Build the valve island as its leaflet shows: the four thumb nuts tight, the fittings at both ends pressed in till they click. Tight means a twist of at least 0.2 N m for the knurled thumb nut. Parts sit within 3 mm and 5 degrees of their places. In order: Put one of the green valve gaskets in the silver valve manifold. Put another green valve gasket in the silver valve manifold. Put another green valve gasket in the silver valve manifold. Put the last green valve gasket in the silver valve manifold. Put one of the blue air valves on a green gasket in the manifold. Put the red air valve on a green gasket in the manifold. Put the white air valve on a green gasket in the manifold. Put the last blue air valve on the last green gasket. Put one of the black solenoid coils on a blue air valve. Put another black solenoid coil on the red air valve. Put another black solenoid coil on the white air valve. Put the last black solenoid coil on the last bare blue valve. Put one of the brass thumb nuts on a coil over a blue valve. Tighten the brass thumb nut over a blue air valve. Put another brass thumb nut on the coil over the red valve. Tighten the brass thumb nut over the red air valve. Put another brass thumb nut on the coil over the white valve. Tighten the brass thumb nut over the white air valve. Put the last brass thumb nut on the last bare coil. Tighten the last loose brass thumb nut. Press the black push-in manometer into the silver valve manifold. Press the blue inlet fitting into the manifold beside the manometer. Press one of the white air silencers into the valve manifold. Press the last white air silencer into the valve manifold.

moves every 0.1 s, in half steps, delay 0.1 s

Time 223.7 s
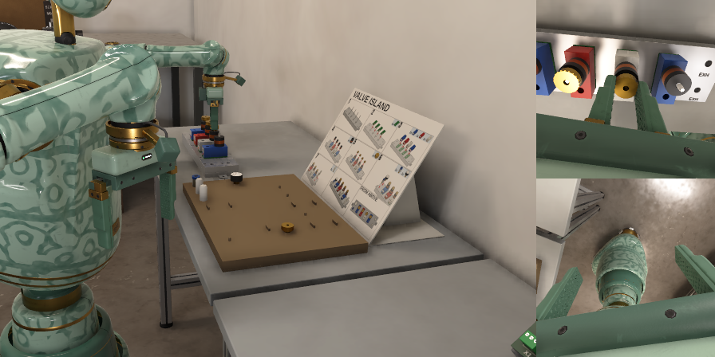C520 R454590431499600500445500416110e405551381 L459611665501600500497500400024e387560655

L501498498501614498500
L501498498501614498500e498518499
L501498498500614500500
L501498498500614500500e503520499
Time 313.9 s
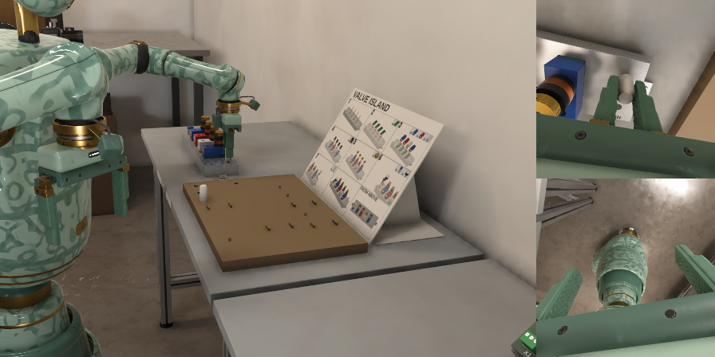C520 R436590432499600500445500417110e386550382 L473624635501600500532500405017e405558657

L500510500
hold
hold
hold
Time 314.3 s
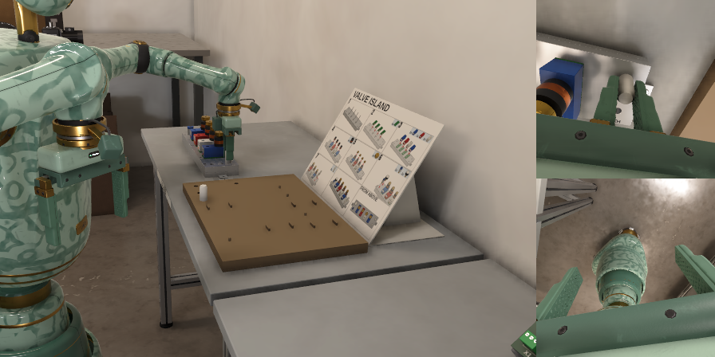C520 R436590432499600500445500417110e386550382 L473626635501600500532500405017e405558657

L500504500
L500512500
L497516501
L497522501
hold
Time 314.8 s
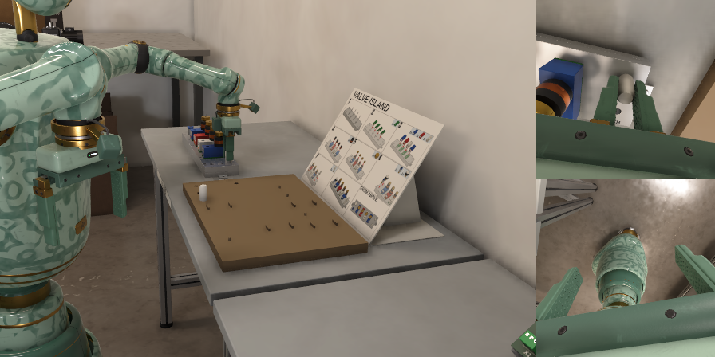C520 R436590432499600501445500417110e386550382 L473626635501600500532500405017e405558657

hold
L497512501
L497504501
L497498501
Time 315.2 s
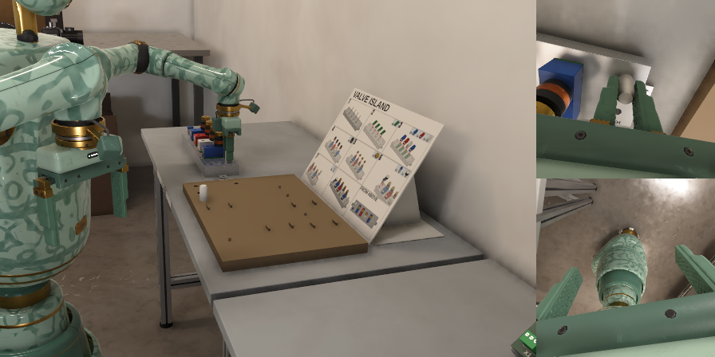C520 R436590432499600500445500417110e386550382 L473626635501600500532500405017e405558657

L498496499
L500494500
hold
hold
L498498499
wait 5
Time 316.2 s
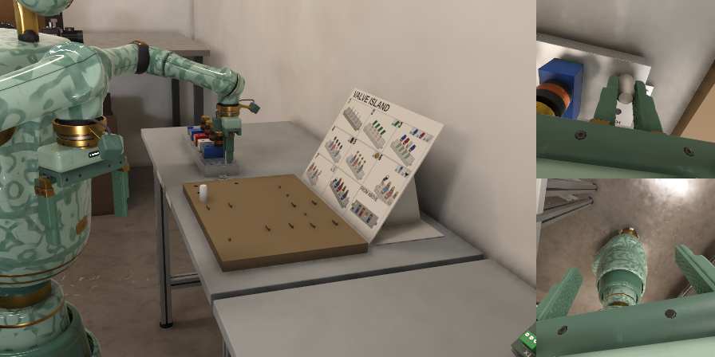C520 R436590432499600500445500417110e386550382 L473626635501600500532500405017e405558657

hold
hold
L500498500500500500512
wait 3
L498496499
L497484501
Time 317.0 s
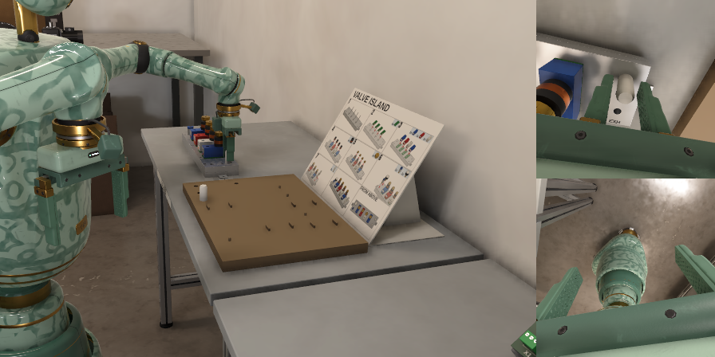C520 R436590432499600500445500417110e386550382 L473626635501600500532500405029e405558657

L498468496
L496454481
L492452461500500500503
L488472430
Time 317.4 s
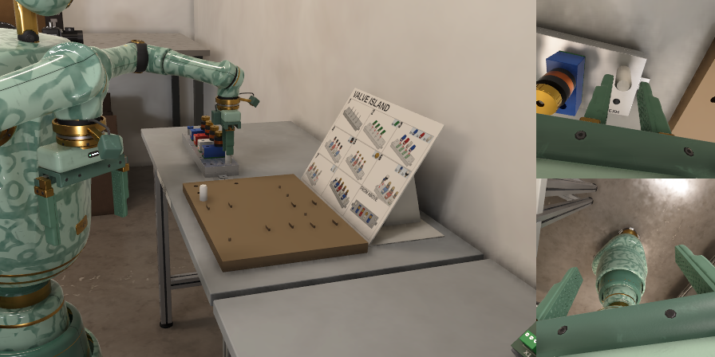C520 R436590432499600500445500417110e386550382 L472619633501600500532499405029e404557657

L485492402
L482502388
L482504385
L480504384e564486475
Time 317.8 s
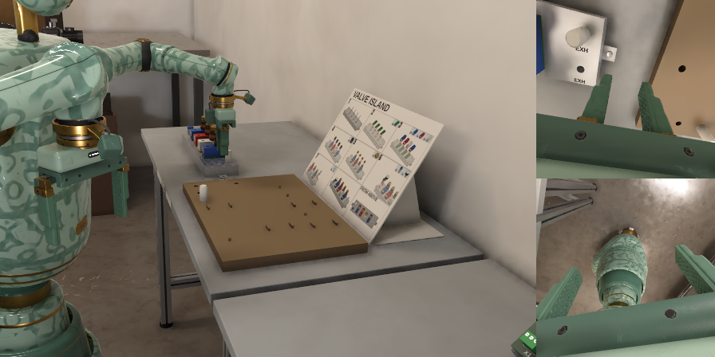C520 R436590432499600500445500417110e386550382 L469616610501600500532500405032e414556654

L480502384e571482468
L481502383e580482459
L482504385
L483504395
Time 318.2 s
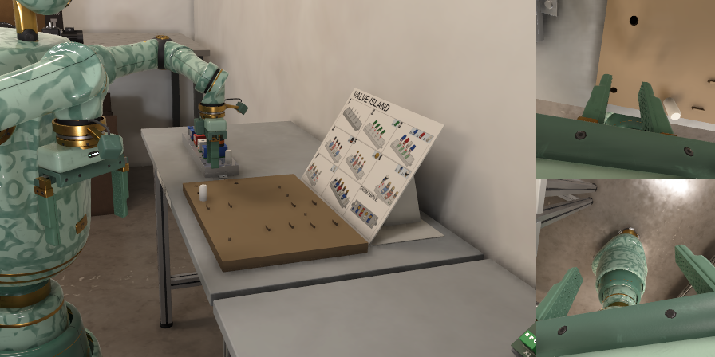C520 R436590432499600500445500417110e386550382 L466617588501600500532500405032e426553648

L484502411
L488502437
L494502462
L497500483
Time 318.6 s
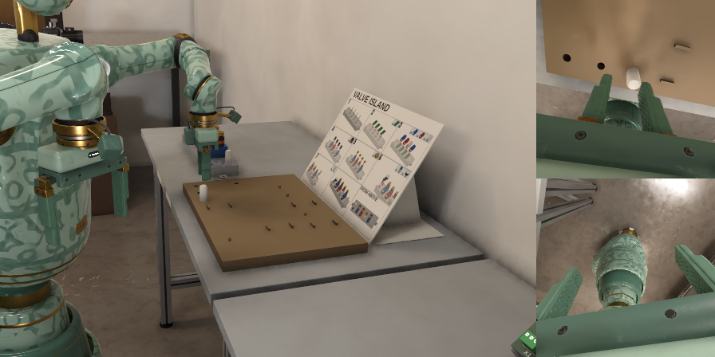C520 R436590432499600500445500417110e386550382 L463618568501600500532500405032e442550635

hold
hold
L500502500
L500510500
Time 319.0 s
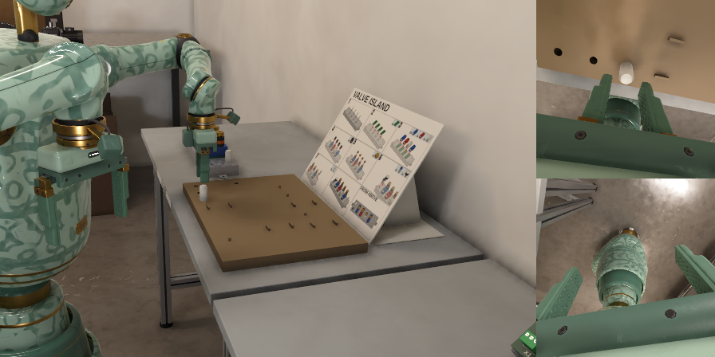C520 R436590432499600500445500417110e386550382 L462618566501600500532499405032e442550635

L500522500
L500536500
L500542500
L500534500
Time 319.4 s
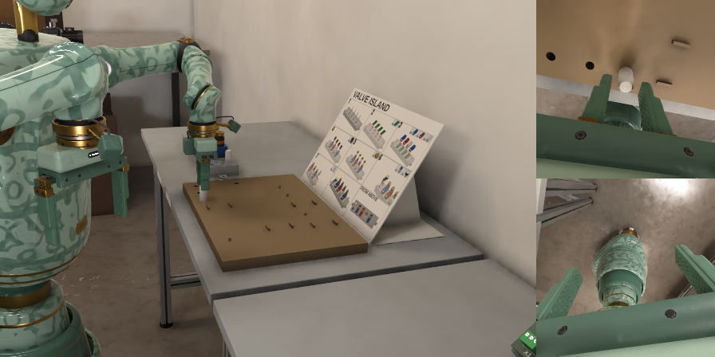C520 R436590432499600500445500417110e386550382 L463625566501600500532500405032e443554634

L500520500
L500508500
hold
L497500501
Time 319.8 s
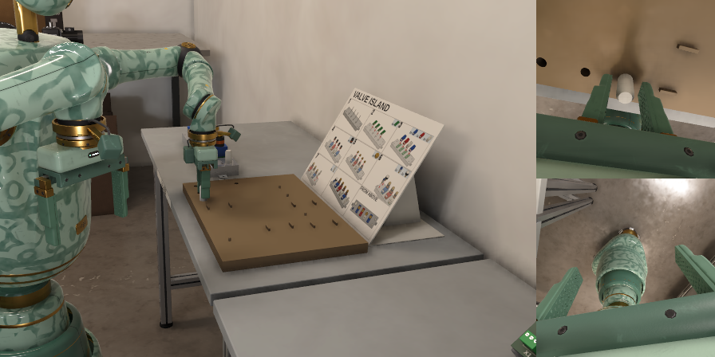C520 R436590432499600500445500417110e386550382 L463628566501600500532500405032e443556634

L497500501499500502467
hold
hold
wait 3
L500484500
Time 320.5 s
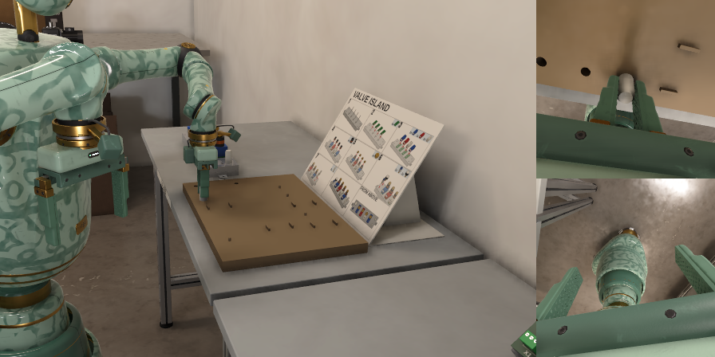C520 R436590432499600500445500417110e386550382 L463628566500600499532499405017e443556634

L500466500
L501442503
L501426510
L498434537
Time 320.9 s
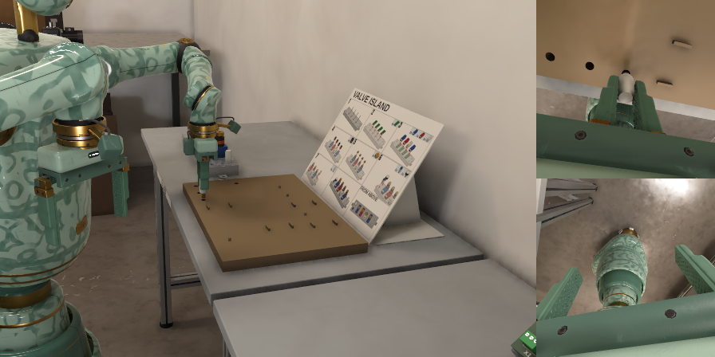C520 R436590432499600500445500417110e386550382 L463621567500600499532499405017e442552635

L496456569
L497478599500500500500
L498490616
L498496620
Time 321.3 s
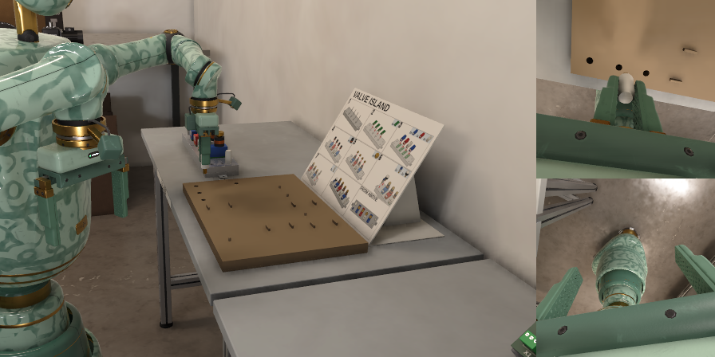C520 R436590432499600501445500417110e386550382 L462610580501600498532498405017e429549645

L498496620
L497496622
L497498622
L497500618
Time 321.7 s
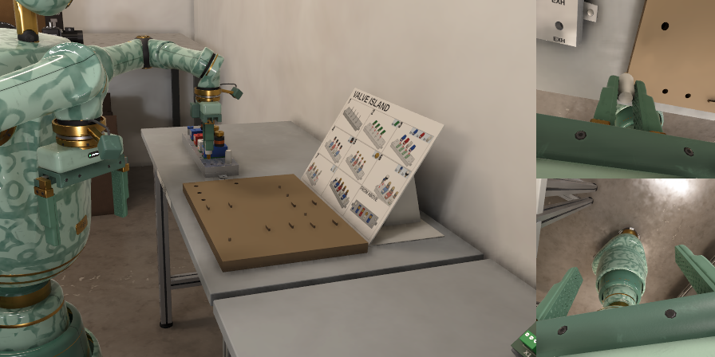C520 R436590432499600501445500417110e386550382 L461609610501600498532498405017e403556657

L496506605
L497530574
L499552542
L500550519
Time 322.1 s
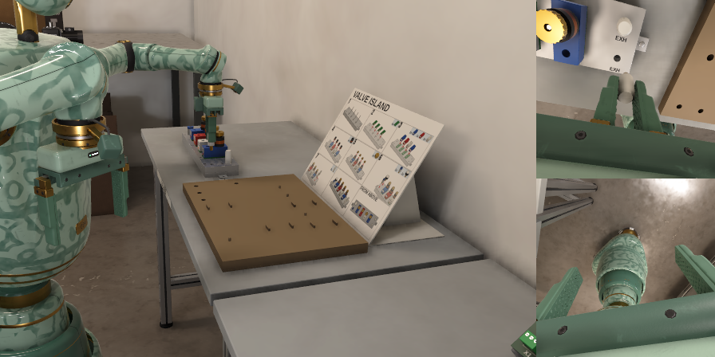C520 R436590432499600500445500417110e386550382 L461613629500600498532498405017e394558658

L498536506
L498518503
L499504502
hold
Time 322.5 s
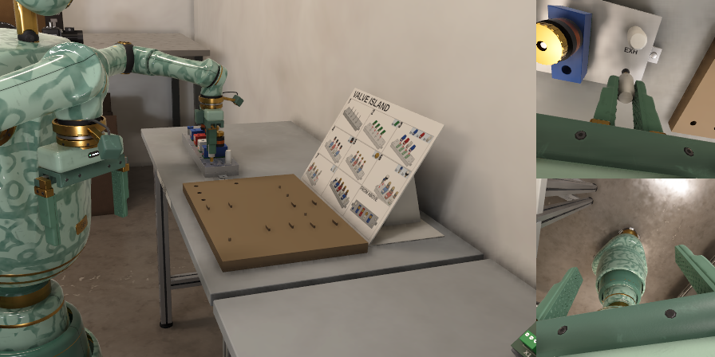C520 R436590432499600500445500417110e386550382 L461620631500600499532499405017e394559658

hold
L500502500
L500506500
L498508499
L498508499
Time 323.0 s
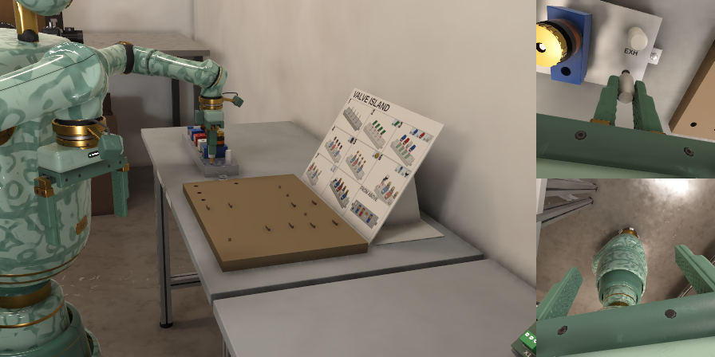C520 R436590432499600500445500417110e386550382 L461621631500600499532499405017e394559658

L500510500
L500510500
L498510499
L498510499
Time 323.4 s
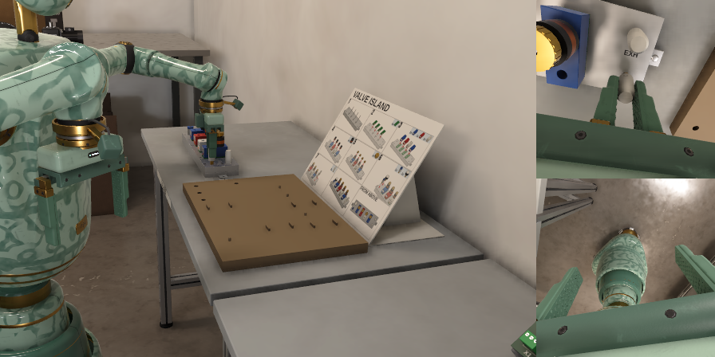C520 R436590432499600500445500417110e386550382 L461623631500600499532499405017e394559658

L500510500
L500508500
hold
hold
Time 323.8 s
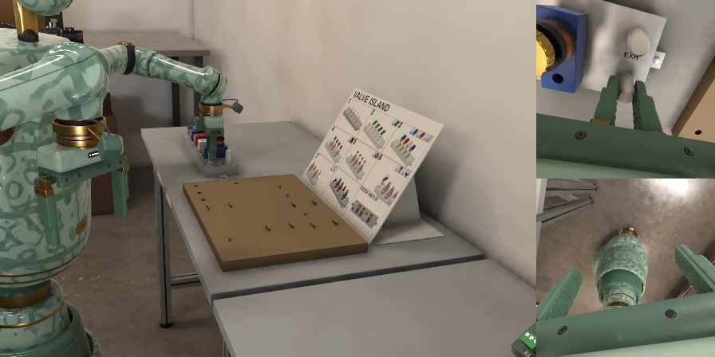C520 R436590432499600500445500417110e386550382 L461626631500600499532499405017e395559658

L500504500
L500512500
L499518502
L499522502
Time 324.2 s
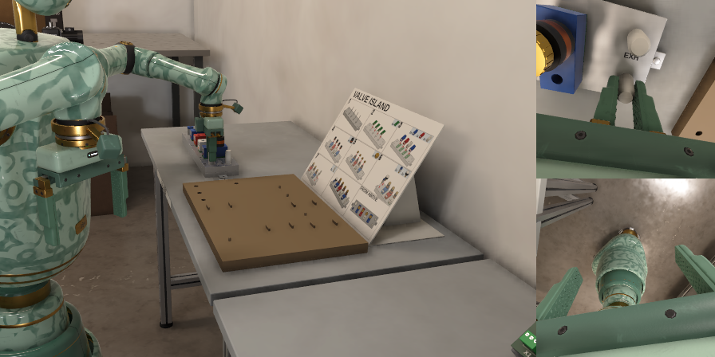C520 R436590432499600501445500417110e386550382 L461626631501600500532499405017e395559658

L498522499
L498520499
L498512499
L497504501
L498498499
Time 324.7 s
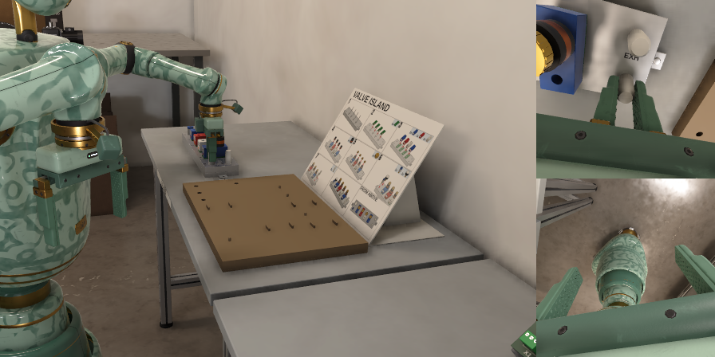C520 R436590432499600500445500417110e386550382 L461626631501600500532500405017e395559658

L498496499
hold
hold
L498498499500500500500
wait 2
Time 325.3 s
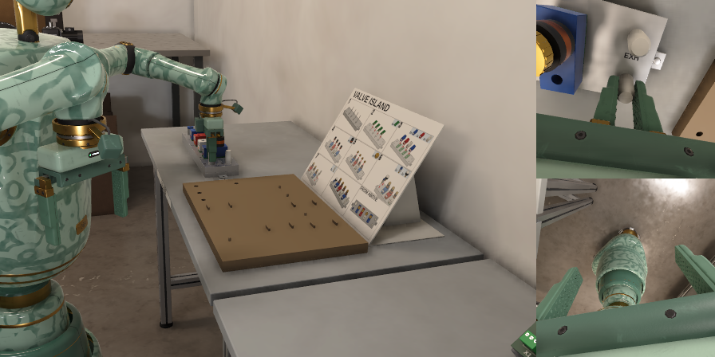C520 R436590432499600500445500417110e386550382 L461626631501600500532499405017e395559658

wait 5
L498498499500500500512
hold
hold
L500492500
L499478502499500502500
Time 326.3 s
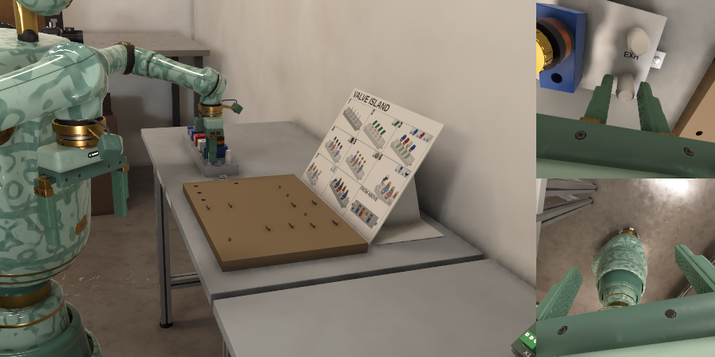C520 R436590432499600500445500417110e386550382 L461626630501600500532500405029e394559658

L499452502
L500426500500500500540
L500414500500500500540
L500412500500500500532
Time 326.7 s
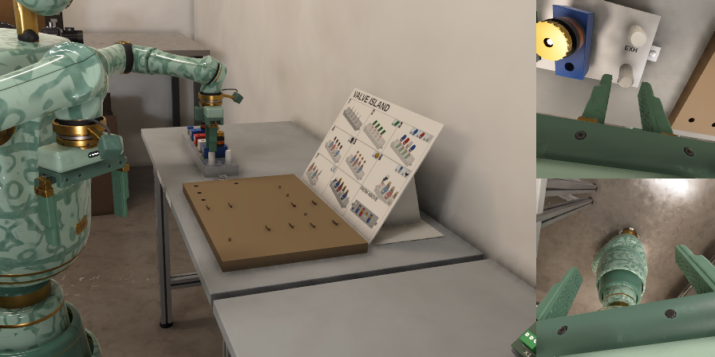C520 R436590432499600500445500417110e386550382 L461613631501600499532499405063e393558658

L500428500
L501450498501500503500
L500474500
L500490500
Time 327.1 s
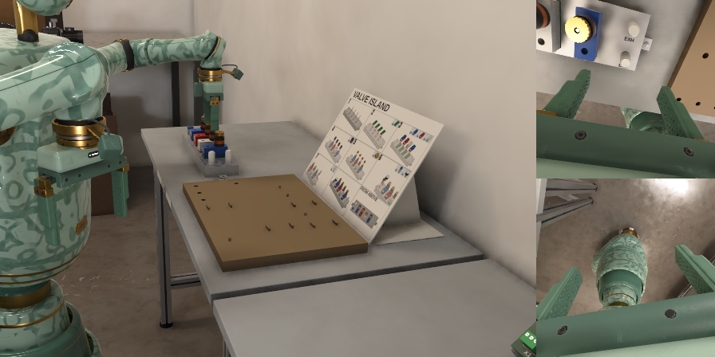C520 R436590432499600500445500417110e386550382 L461600630501600499532499405079e395557658

hold
hold
hold
hold
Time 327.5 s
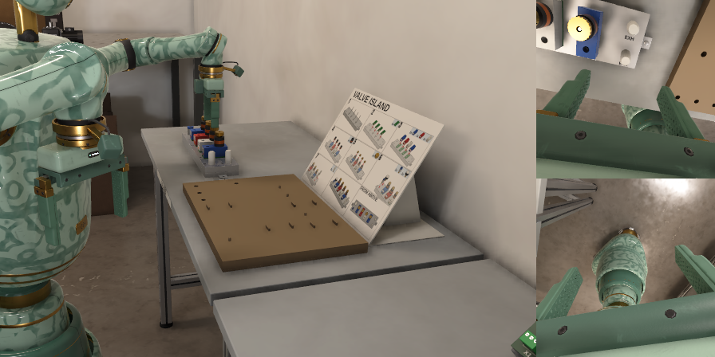C520 R436590432499600500445500417110e386550382 L461599630500600499532499405079e395557658

hold
hold
hold
hold
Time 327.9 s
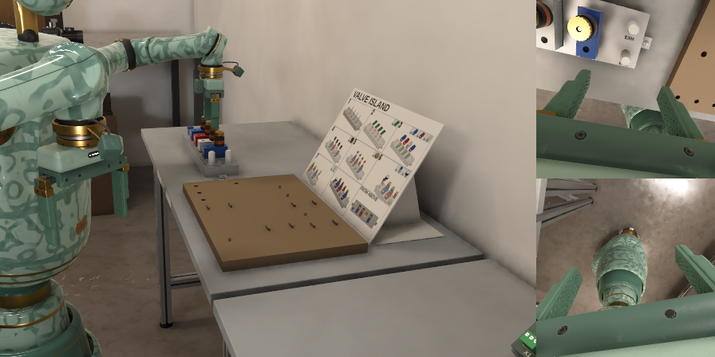C520 R436590432499600500445500417110e386550382 L461599630500600499532499405079e395557658

hold
hold
hold
hold
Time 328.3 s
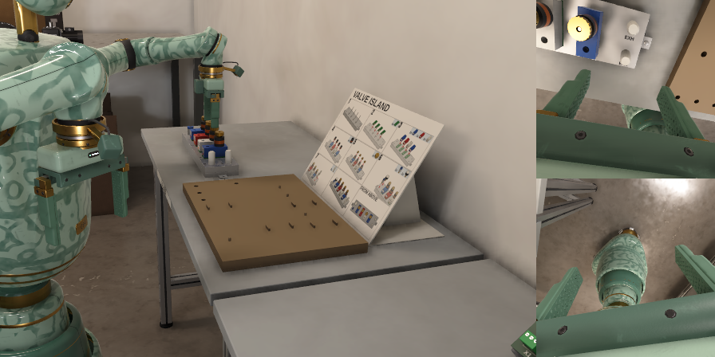C520 R436590432499600500445500417110e386550382 L461599630500600499532499405079e395557658

done
